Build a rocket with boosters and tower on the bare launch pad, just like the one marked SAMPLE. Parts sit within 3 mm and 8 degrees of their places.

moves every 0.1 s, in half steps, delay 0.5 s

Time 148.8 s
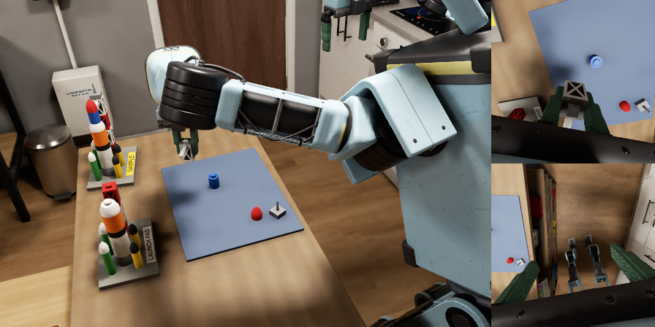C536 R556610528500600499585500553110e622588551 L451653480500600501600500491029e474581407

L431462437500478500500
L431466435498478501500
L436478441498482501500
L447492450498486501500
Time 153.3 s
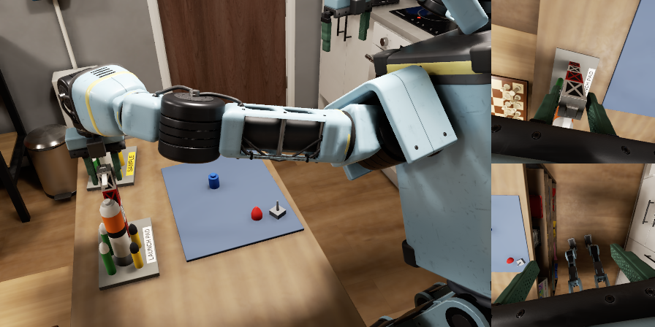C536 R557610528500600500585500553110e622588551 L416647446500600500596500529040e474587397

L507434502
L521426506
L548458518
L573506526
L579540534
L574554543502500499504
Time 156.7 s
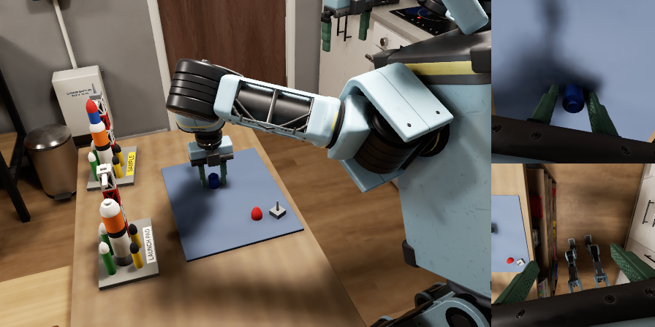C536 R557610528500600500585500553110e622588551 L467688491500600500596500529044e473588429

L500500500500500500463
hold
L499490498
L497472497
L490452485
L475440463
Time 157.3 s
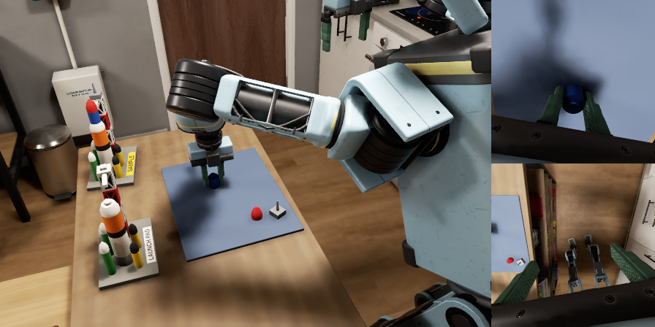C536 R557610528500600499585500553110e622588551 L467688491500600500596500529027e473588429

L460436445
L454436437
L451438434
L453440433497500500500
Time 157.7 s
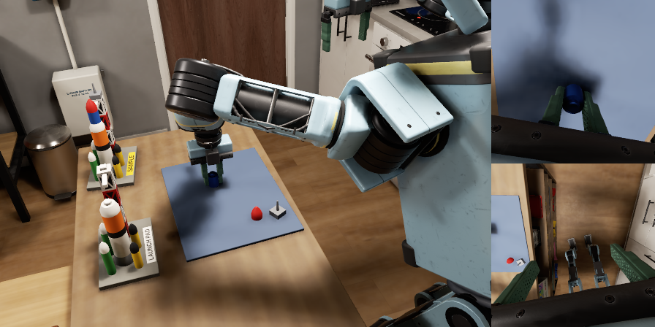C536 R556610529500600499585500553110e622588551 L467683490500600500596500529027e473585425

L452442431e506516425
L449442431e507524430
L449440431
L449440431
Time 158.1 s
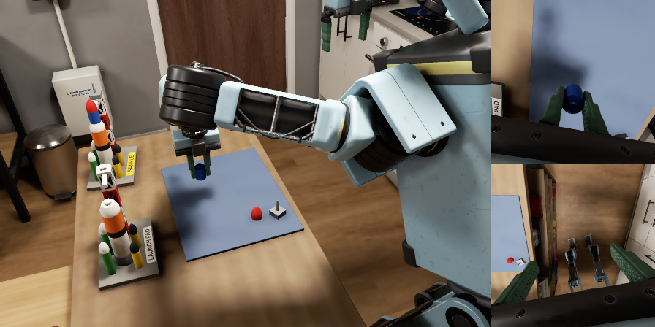C536 R556610528500600499585500553110e622588551 L458669478500600501596500529027e474583407

L450442432
L450440429497498500500
L450440429
L449440431
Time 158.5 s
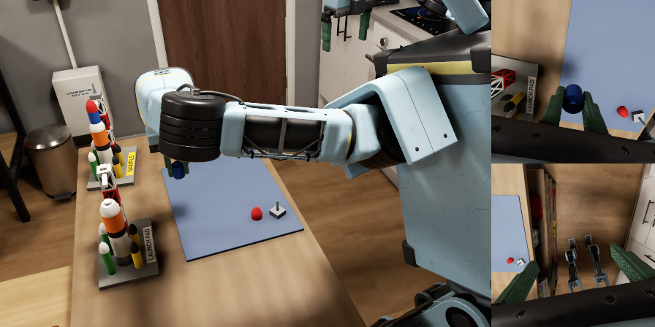C536 R557610528500600499585500553110e622588551 L447656463500600501596500528027e475588391

L448444429
L447450425
L452472431
L460504445
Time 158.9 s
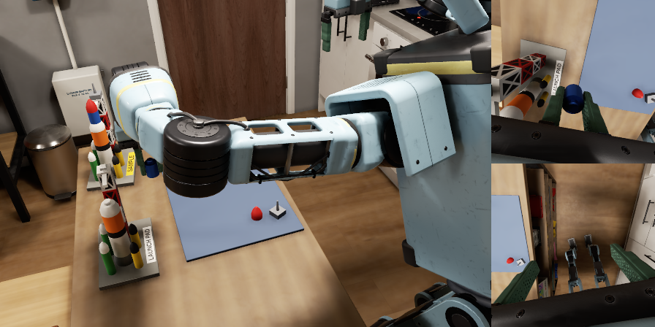C536 R557610528500600499585500553110e622588551 L437643448500600501596499529027e477593382

L474526465
L487532484
L497524497
L500510500
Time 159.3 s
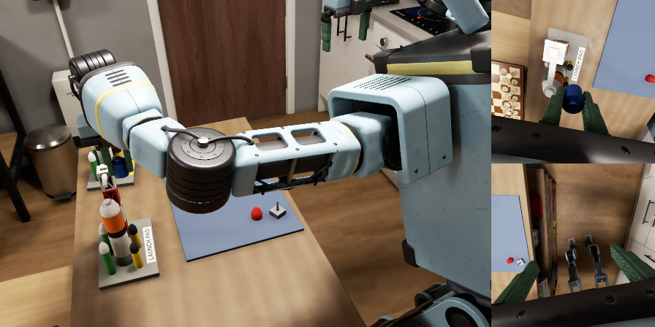C536 R557610528500600499585500553110e622588551 L425632433500600501596499528027e478596379

hold
hold
L498508501
L498518501
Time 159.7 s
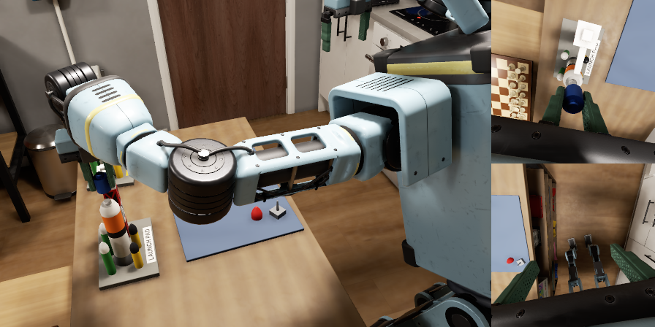C536 R556610528500600499585500553110e622588551 L421637426500600500596500529027e478600378

L500520500
L500516500
L500512500
L500510500
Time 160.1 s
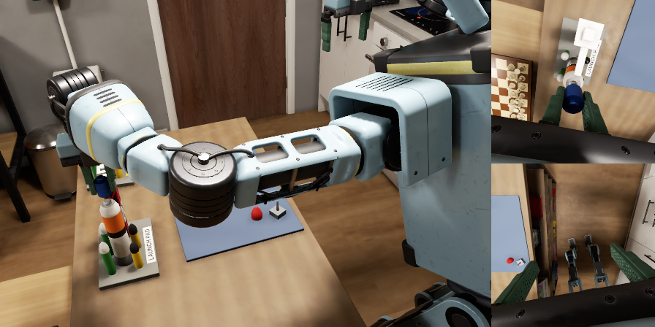C536 R557610528500600500585500553110e622588551 L421638426500600500596500529027e478600378

L500510500
L500510500
L500508500
L500508500
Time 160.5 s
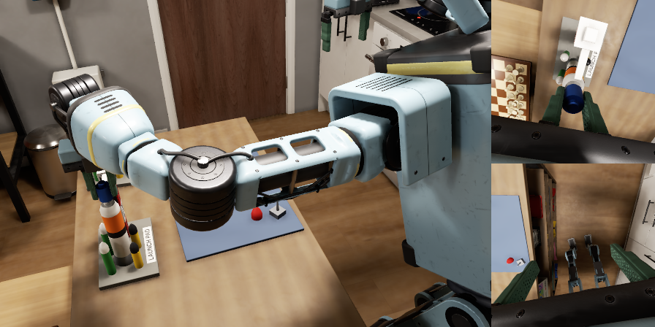C536 R556610528500600500585500553110e622588551 L421642426500600500596500529027e478602377

hold
hold
hold
L500502500500500500511
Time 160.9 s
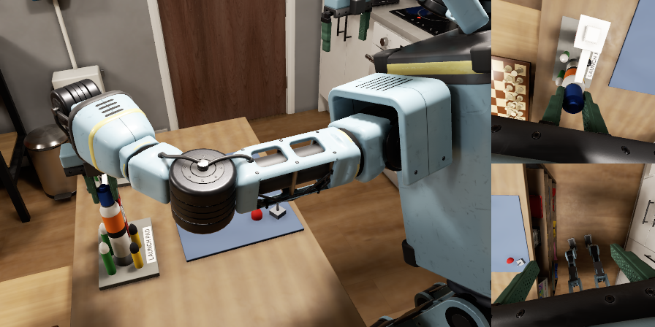C536 R557610528500600500585500553110e622588551 L421644426500600500596500529027e478603377

hold
hold
hold
hold
hold
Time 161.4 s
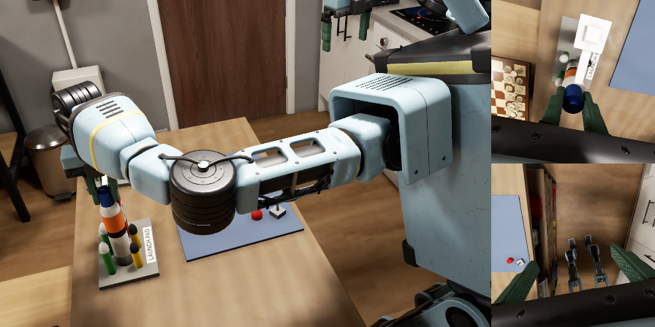C536 R557610528500600499585500553110e622588551 L421645427500600500596500529027e478603377

L500478500
L503456500
L516440507500496500500
L533440515500492500500
L557468526500486500500
L579508534500482500500
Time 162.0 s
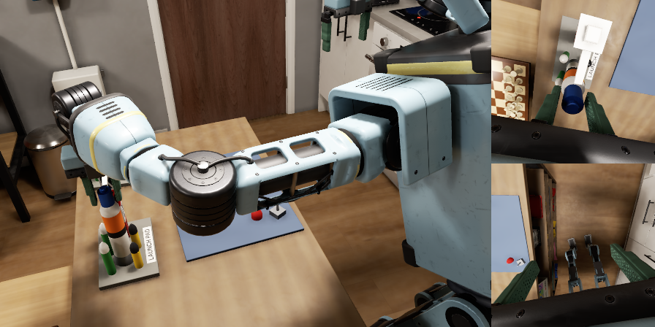C536 R557610528500600499585500553110e622588551 L421645426500600500596500529038e478602377

L586534539500480500500
L584542537502480499506
L584548537500480497500e508546491
L584548537500480497500e508530491
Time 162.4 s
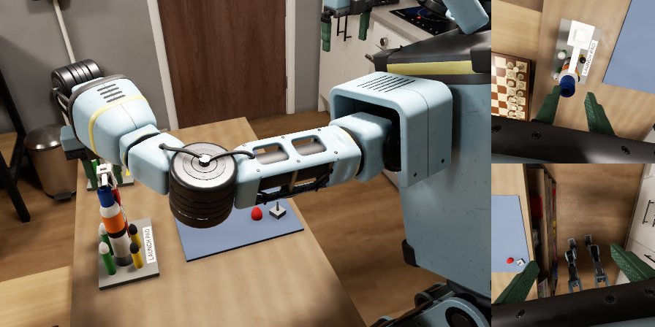C536 R557610528500600500585500553110e622588551 L426632429499600500595500533038e479602377

L584550537502480499500e508518488
L583548536502480499500
L585550534500480497500
L583548536502480499500
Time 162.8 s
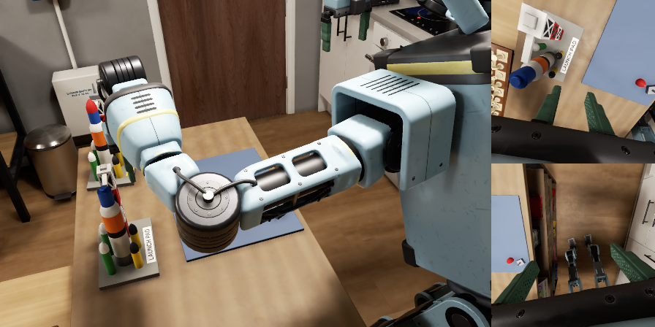C536 R556610528500600499585500553110e622588551 L444639436499600500589501546044e480615375

L583550536502480499500
L583550536502480499500
L583550536502480499500
L580552535502480499500
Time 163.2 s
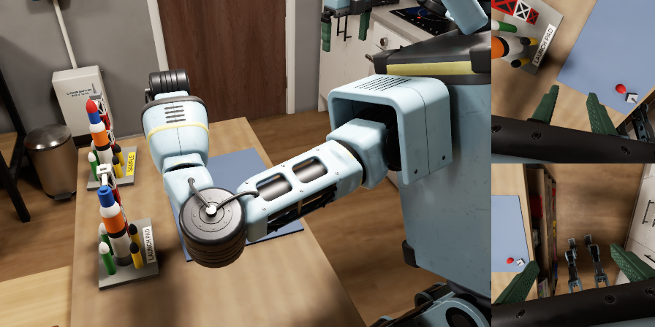C536 R557610528500600499585500553110e622588551 L463649444499600500580501560044e481618373

L571550530502480499500
L561548525500484497500
L542544517502490496500
L523534510
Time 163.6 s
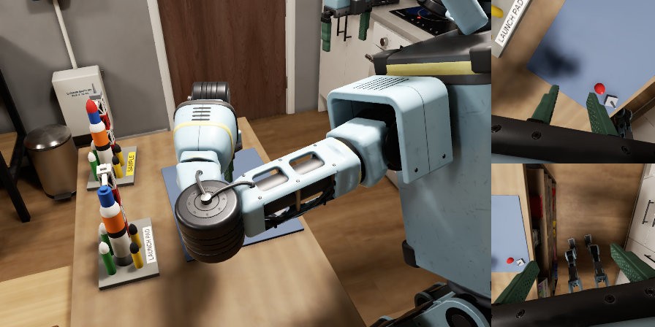C536 R556610528500600500585500553110e622588551 L481660452499600500570501571044e479608376

L511520504502498499500
hold
hold
hold
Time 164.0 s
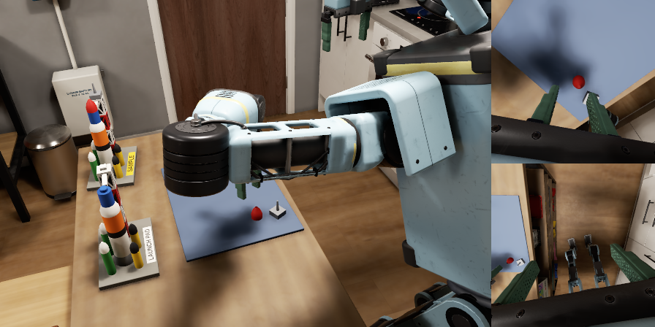C536 R557610529500600499585500553110e622588551 L495671458499600499560501580044e475589390

L495528497
L493552495
L496558495
L499550498
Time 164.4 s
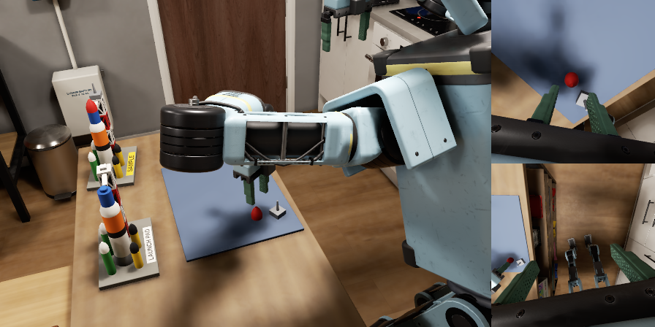C536 R557610528500600500585500553110e622588551 L497674459500600500559500581044e475588392

L500538500
L500524500
L500512500
hold
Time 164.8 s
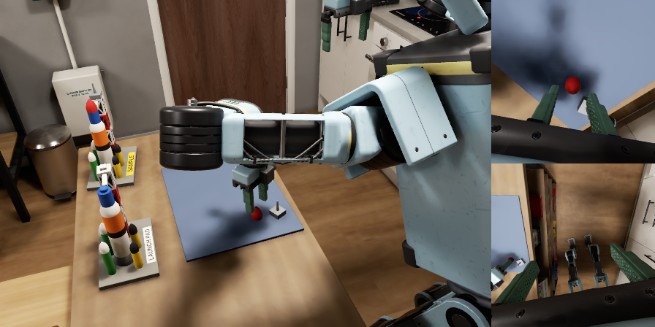C536 R556610528500600500585500553110e622588551 L496683458500600500559500581044e474590396

hold
L500500500500500500460
L500500500500500500460
L500500500500500500460
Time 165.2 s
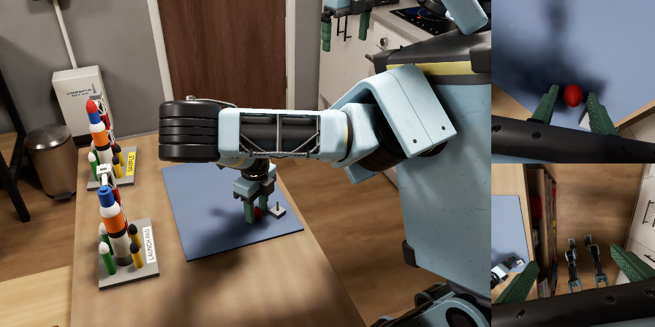C536 R557610528500600500585500553110e622588551 L496689458500600500558500581044e473591399

hold
L500496500
L497480500
L492462496
L469444487500498500500e515520426
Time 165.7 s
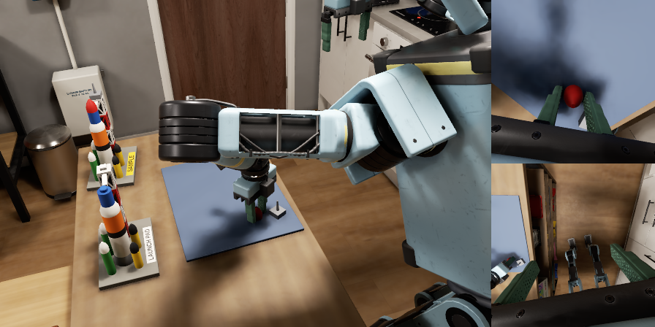C536 R557610528500600500585500553110e622588551 L496689458500600500558500581027e473591399

L445434477500496500500e524556403
L436438472498496501500
L433442472498496501500e526624427
L429440470e526606456
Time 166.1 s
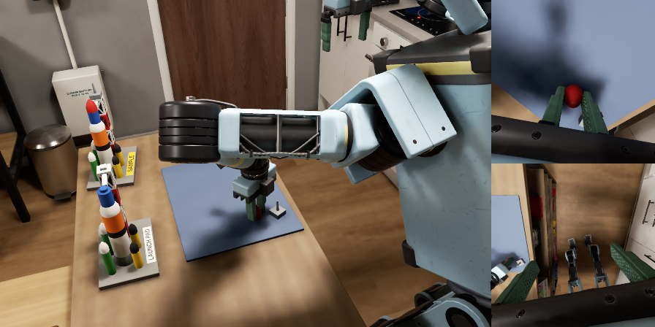C536 R556610529500600499585500553110e622588551 L495686458500600500558500581026e474590395

L424440464497496500500e520562476
L423440465497494500500
L421438466
L420438465497496503500
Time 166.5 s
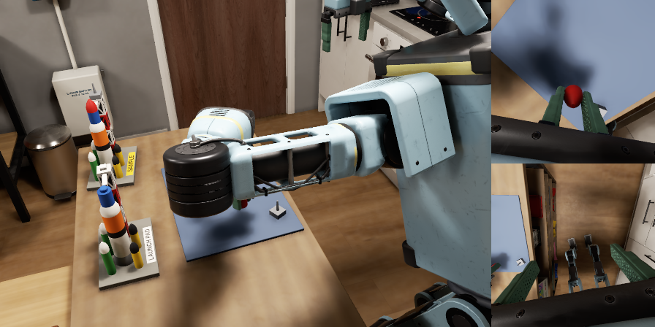C536 R557610528500600499585500553110e622588551 L484672454500600501557499582026e479611376

L420438465497496503500
L421438466498496501500
L421436466498494501500
L418436466
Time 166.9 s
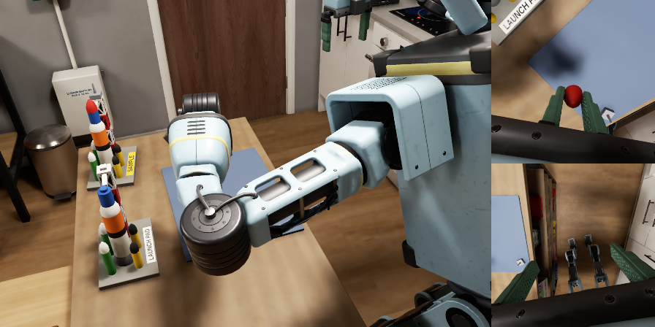C536 R557610528500600499585500553110e622588551 L468659446501600501555499584026e482621372

L418436466500496503500
L417438464500494503500
L417442464
L424456467498496501500
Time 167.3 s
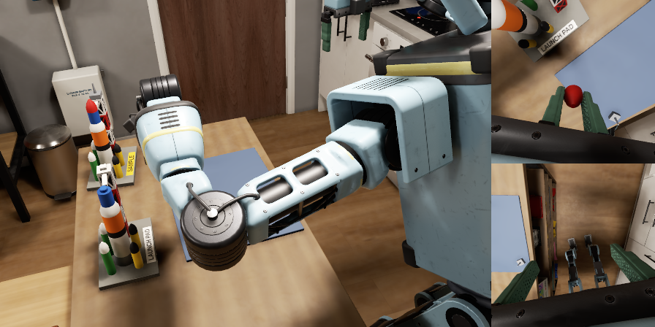C536 R557610528500600499585500553110e622588551 L451645439501600500552499585026e481615374

L432474470
L454500481498498504500
L478518492
L493518498
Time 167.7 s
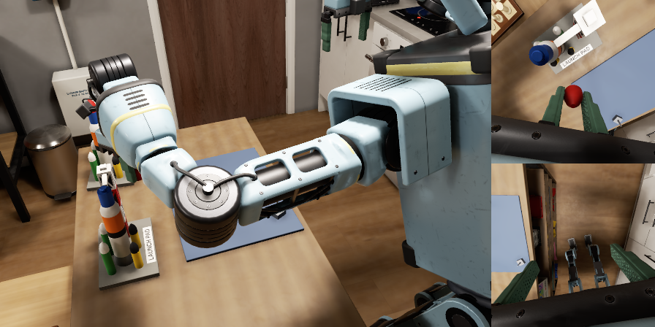C536 R557610528500600499585500553110e622588551 L433632431501600501549499587026e479603377

L499506498
hold
L500500500
hold
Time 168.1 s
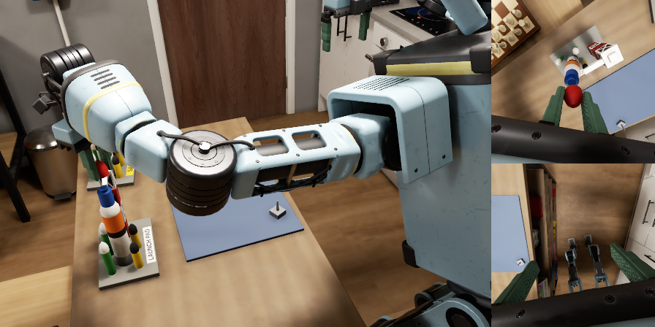C536 R557610528500600499585500553110e622588551 L421629426500600500548500588026e478597380

L500510503
L500522503
L501524502
L500518500
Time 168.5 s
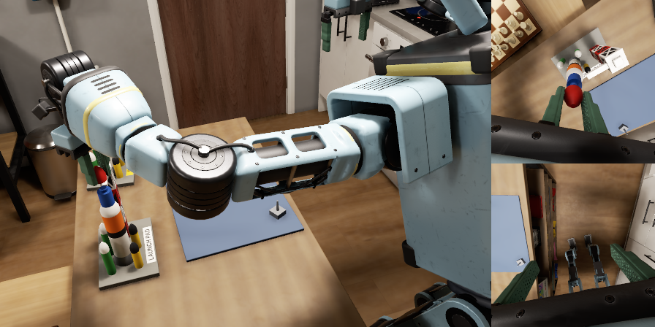C536 R557610528500600500585500553110e622588551 L421630426500600500548500588026e478597379

L500512500
L500510500
L500510500
L500510500
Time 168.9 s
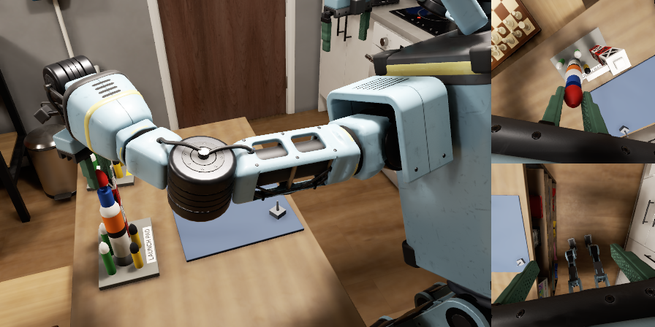C536 R556610528500600499585500553110e622588551 L421634426500600500548500588026e478599379

L500508500
L500508500
hold
hold
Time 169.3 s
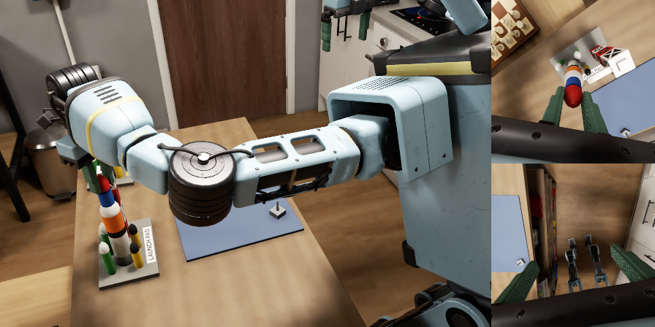C536 R557610528500600500585500553110e622588551 L421637426500600500548500588026e478600378

L499506498
hold
L500500500
hold
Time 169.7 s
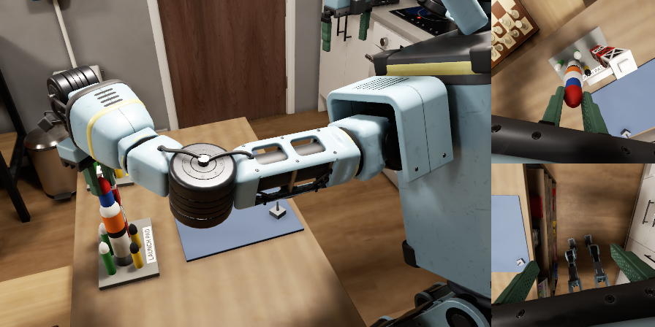C536 R557610528500600499585500553110e622588551 L421637427499600500548500588026e478601378

hold
hold
L500502500500500500511
hold
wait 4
